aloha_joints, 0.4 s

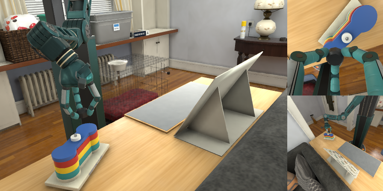R joints 52 35 67 41 -100 98, 438 -338 178, 0 1 -100, -79 -62 0, 31, tips 0 -23 152, 20 12 152, -21 12 151. Torso joints 752. Base. Camera 1026 -680 490, -63 67 -38, 74 67 -5
[0.901, 0.613, 1.173, 0.713, -1.737, 1.719, 0.21, 0.000, -0.023, 0.152, 0.020, 0.012, 0.152, -0.021, 0.012, 0.151, 0.752, 0.000, 0.000, 0.000]

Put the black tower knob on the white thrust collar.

[0.932, 0.705, 1.001, 0.702, -1.666, 1.666, 0.11, 0.000, -0.012, 0.147, 0.007, 0.002, 0.146, -0.009, 0.002, 0.145, 0.752, 0.000, 0.000, 0.000]
